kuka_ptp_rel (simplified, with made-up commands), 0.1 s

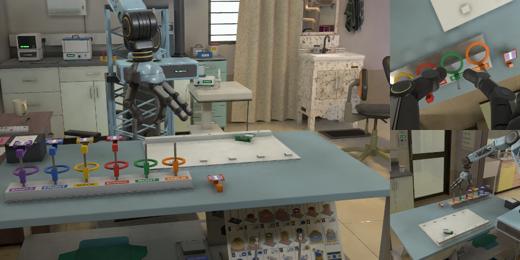R joints 36 48 41 90 -32 55 -45, 787 -110 197, 0 5 -100, 52 85 5, 28, tips 0 -27 176, 30 124 157, 0 25 178, -30 124 157. Torso joints 603. Base. Camera 2092 -330 524, -93 26 -27, 27 96 -1

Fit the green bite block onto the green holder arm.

PTP_REL {A1 -1.98, A2 -1.77, A3 -1.36, A4 2.90, A5 0.93, A6 -2.45, A7 6.37}
